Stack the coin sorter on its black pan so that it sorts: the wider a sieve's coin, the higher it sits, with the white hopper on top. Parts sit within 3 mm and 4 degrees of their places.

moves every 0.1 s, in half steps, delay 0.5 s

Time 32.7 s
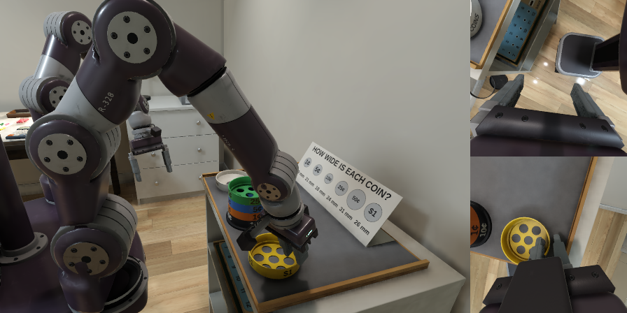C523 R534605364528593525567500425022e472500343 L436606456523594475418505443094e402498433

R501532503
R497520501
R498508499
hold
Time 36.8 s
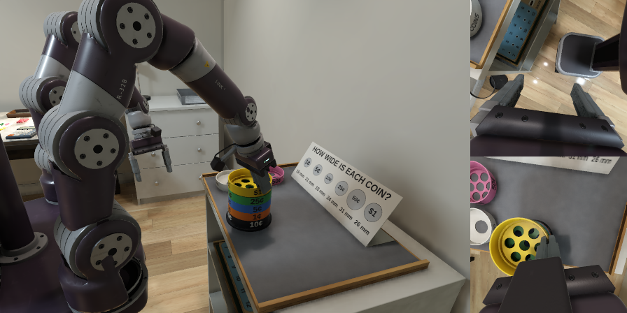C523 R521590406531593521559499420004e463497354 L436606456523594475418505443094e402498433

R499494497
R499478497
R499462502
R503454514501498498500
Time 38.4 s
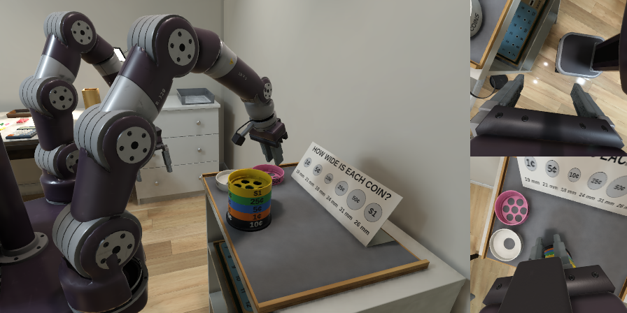C523 R533584443529591530573500432022e475506373 L436606456523594475418505443094e402498433

R520564555505492498500
R511556532
R503542514503498497500
R501520503
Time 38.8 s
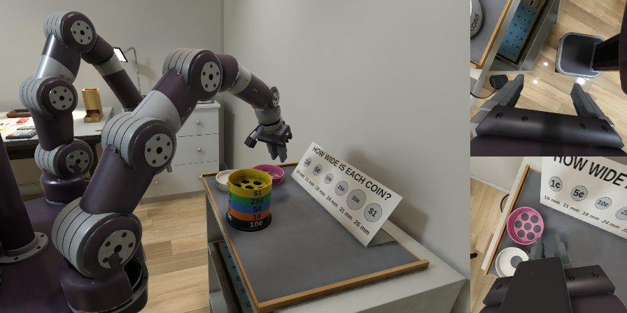C523 R539593462527589536580500439022e484520387 L436606456523594475418505443094e402498433

hold
R499500497
hold
R501500498
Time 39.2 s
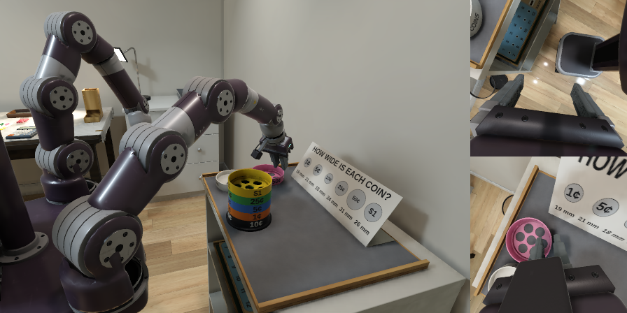C523 R541604469527589538581500442022e488530394 L436606456523594475418505443094e402498433

R504514501
R507530503500498500500
R507534503
R504530501
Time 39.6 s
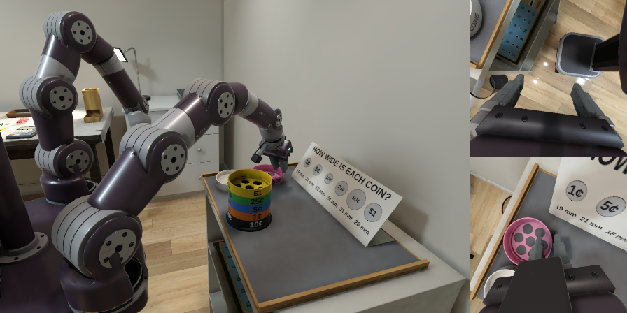C523 R541605469527588538581500442022e488530394 L436606456523594475418505443094e402498433

R500520500
R501508498
R499502497
hold
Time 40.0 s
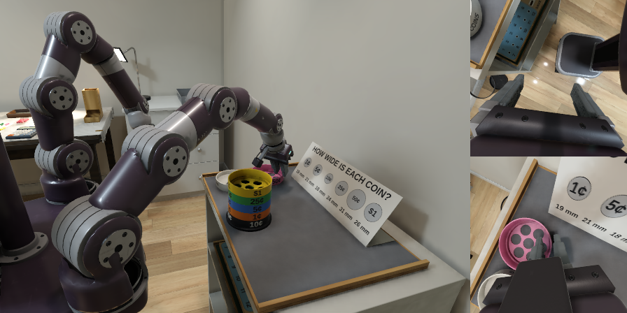C523 R543611470527588538582500442022e490534395 L436606456523594475418505443094e402498433

hold
R499498497502500501478
hold
R501498498500500500500
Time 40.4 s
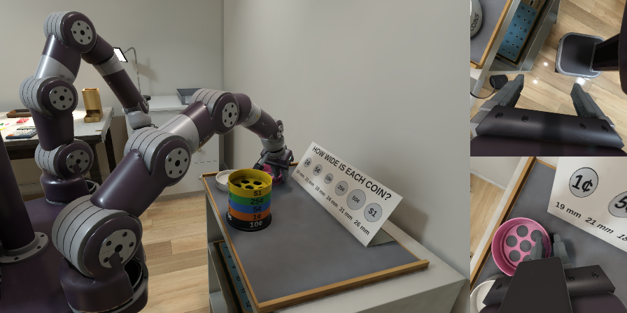C523 R543613470527588538582500442022e490536396 L436606456523594475418505443094e402498433

hold
R499494497
R499476497
R499454497
R497428492503500499500
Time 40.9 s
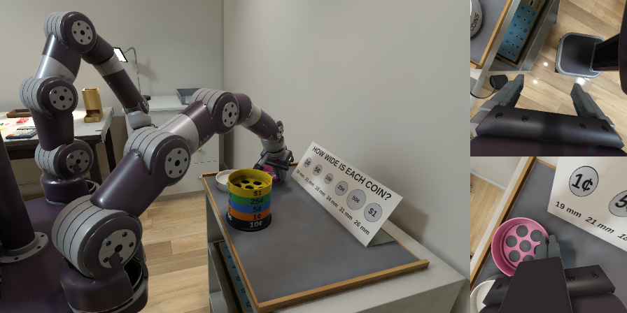C523 R543614470527588539582500442004e490536396 L436606456523594475418505443094e402498433

R495410485503502497500
R489402472
R484404458500504500500
R480416439502506501500
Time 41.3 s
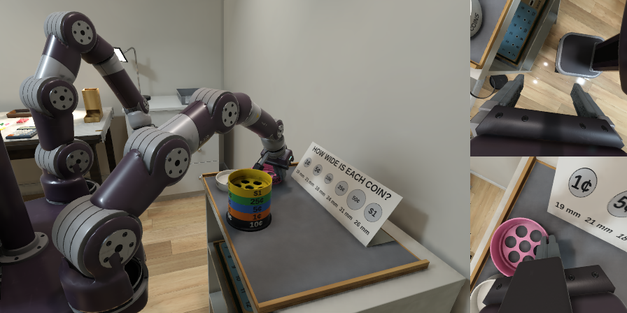C523 R543609470527588539582500442004e490534395 L436606456523594475418505443094e402498433

R473432424500506500500
R468452409499508502500
R467472402499508504500
R463486399497508503500
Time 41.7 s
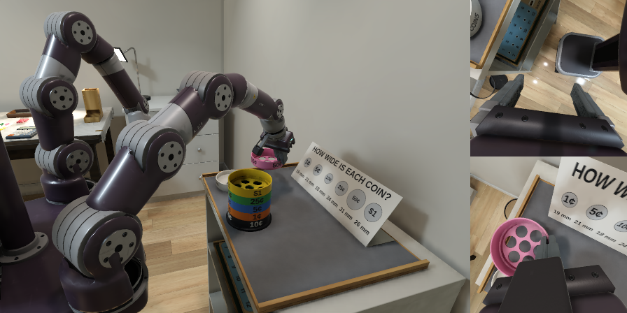C523 R541589464529587540581500441004e485521388 L436606456523594475418505443094e402498433

R463496399497510503500
R464500399497510503500
R462500396497508503500
R463500400497508503500
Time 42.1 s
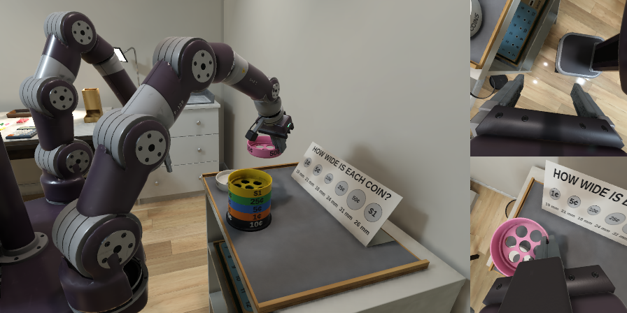C523 R535578446531586539578501437004e476506372 L436606456523594475418505443094e402498433

R468498409497508503500
R476500429497506501500
R483500453497506501500
R490500475
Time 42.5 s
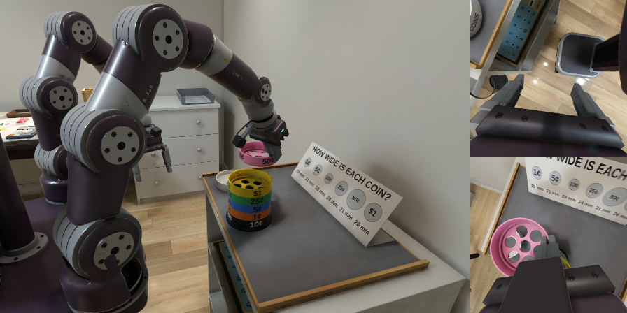C523 R528578426533587537574501432004e466498357 L436606456523594475418505443094e402498433

hold
hold
hold
R500506500499500497500
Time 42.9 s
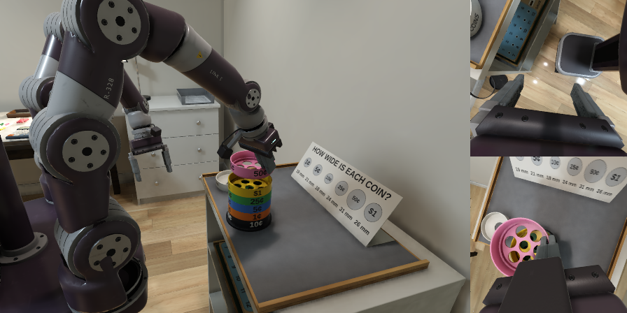C523 R522578408534588534570501429004e458495348 L436606456523594475418505443094e402498433

R500514500497500497500
R500518500
R498518499
R498516499
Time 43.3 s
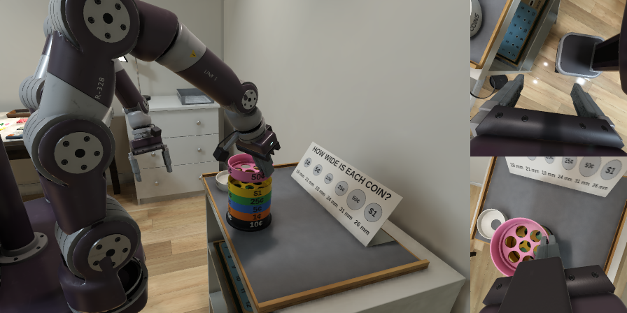C523 R522578407534588533570500428004e457495348 L436606456523594475418505443094e402498433

R498512499
R499508497
hold
hold
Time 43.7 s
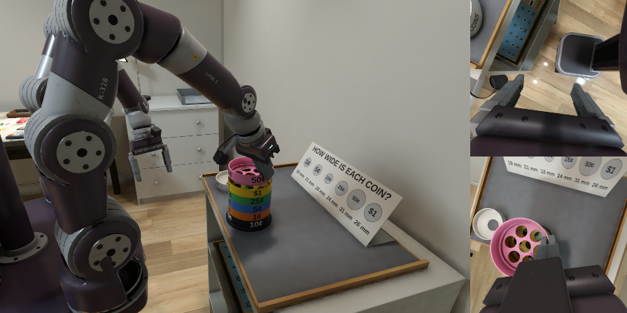C523 R522581407535588532570498428004e459495349 L436606456523594475418505443094e402498433

hold
R500500500500500500518
hold
hold
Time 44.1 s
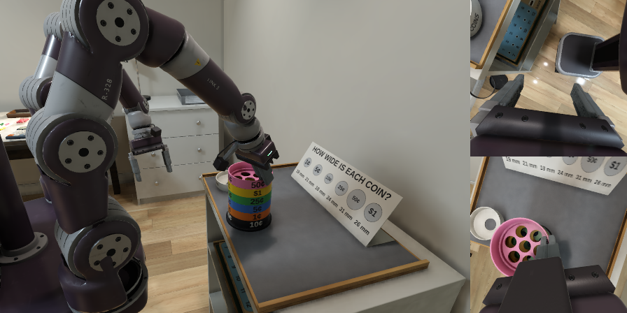C523 R522584407535588532570498428004e460496350 L436606456523594475418505443094e402498433

hold
R498486499
R498466499
R497444503
R491426512498498499500
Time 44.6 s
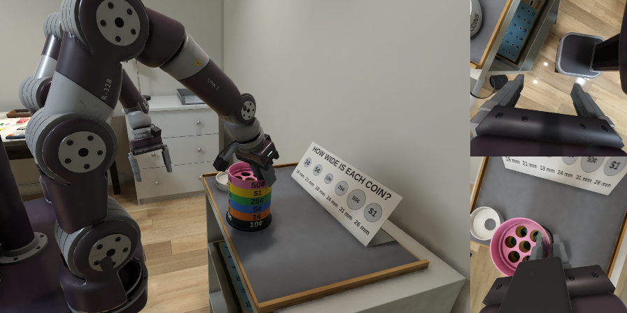C523 R522584407535588532570498428022e460496350 L436606456523594475418505443094e402498433

R482430530498494499500
R469448554499490502500
R458478572499486504500
R450504586499484504500
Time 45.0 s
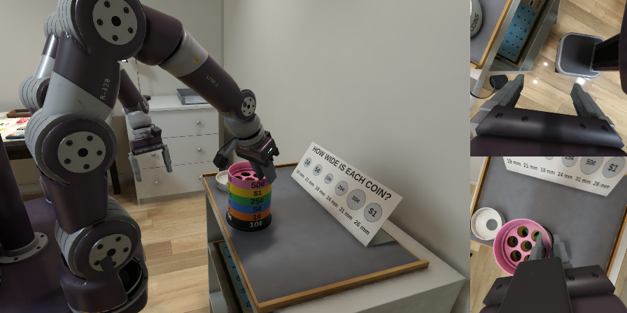C523 R522579408535588532570498428022e457495348 L436606456523594475418505443094e402498433

R448524594499482504500
R449536590499482504500
R448544587499484504500
R448546587499484504500
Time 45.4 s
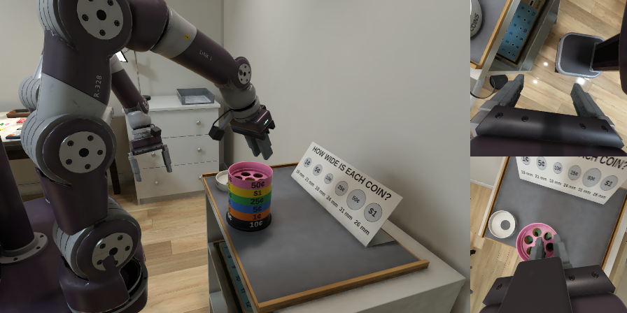C523 R517566416533589533573497432022e456494349 L436606456523594475418505443094e402498433

R450548586501482503500
R451552584501482503500
R453556579499484504500
R454564577499486504500
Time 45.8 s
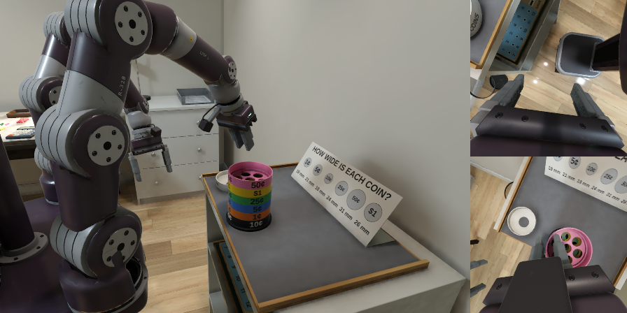C523 R506572436527590534581497442022e460497361 L436606456523594475418505443094e402498433

R457572569501488503500
R466576556501488503500
R478570536
R487556518502496501500
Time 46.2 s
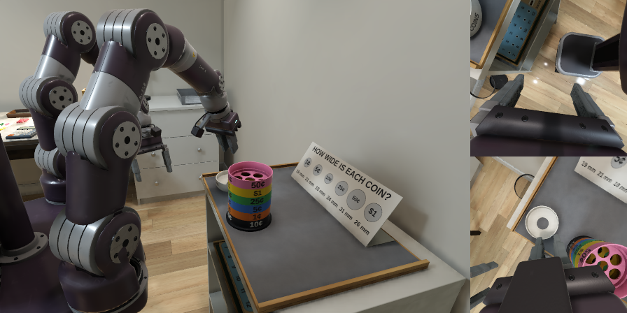C523 R494585456520592535588498453022e461504377 L436606456523594475418505443094e402498433

R493534506
R496514499
hold
hold
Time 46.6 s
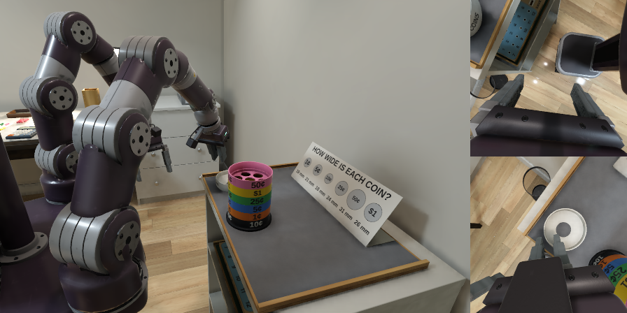C523 R487599468517592535592499460022e462514390 L436606456523594475418505443094e402498433

hold
R504514501502498501500
R506528502
R504530501502500501500
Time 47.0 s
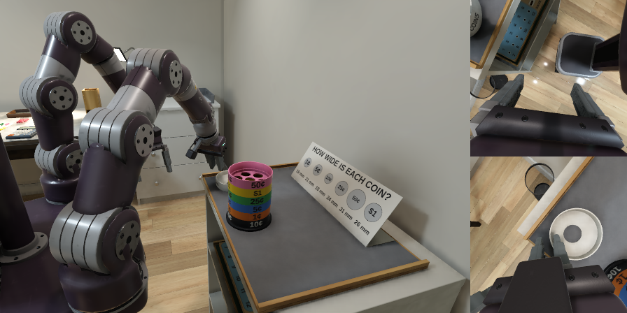C523 R485605470516592536592499461022e462516392 L436606456523594475418505443094e402498433

R500526500
R499518497
R499508497
hold
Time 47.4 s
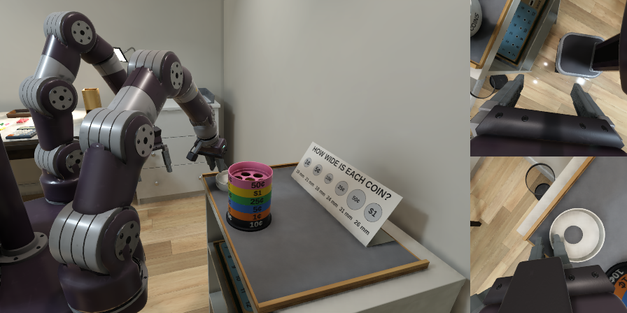C523 R486609470515592536592500462022e463518394 L436606456523594475418505443094e402498433

hold
R501498498500500500478
hold
hold
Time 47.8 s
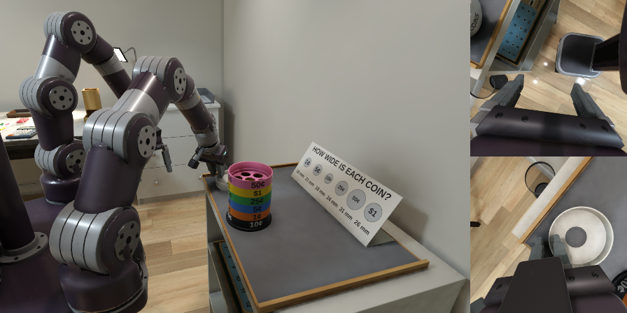C523 R486613471515592537592500461022e463520395 L436606456523594475418505443094e402498433

hold
R499494497
R499476497
R499452497
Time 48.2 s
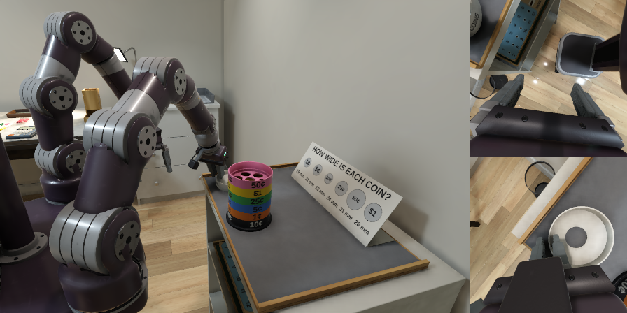C523 R486613471515592537592500461004e464520395 L436606456523594475418505443094e402498433

R500424494
R502404490
R505394481500500500500
R506394472
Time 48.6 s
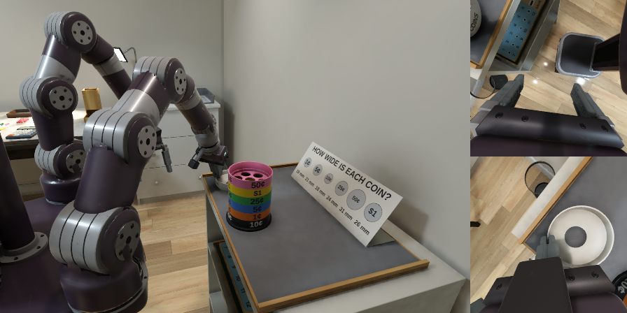C523 R486611471515592537592500461004e463519394 L436606456523594475418505443094e402498433

R509400459
R515406444500500500500
R520426424
R523448406
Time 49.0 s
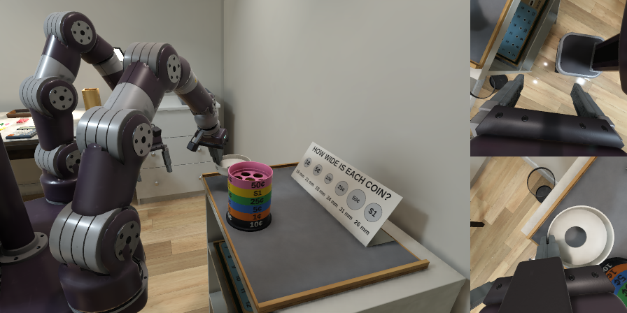C523 R487592469515592537592500461004e462511387 L436606456523594475418505443094e402498433

R524470396
R526486390
R526496392496502499500
R522500402
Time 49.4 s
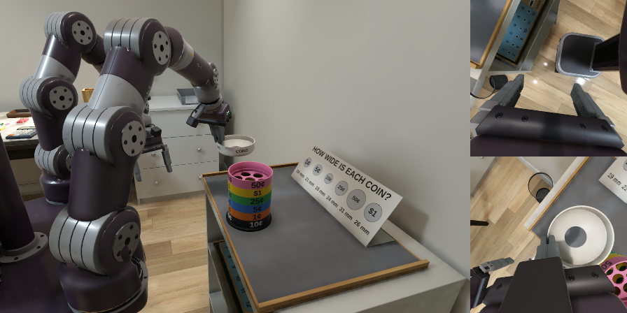C523 R491572455515591539592501462004e460501372 L436606456523594475418505443094e402498433

R515508427
R511514453
R507510477497500501500
hold
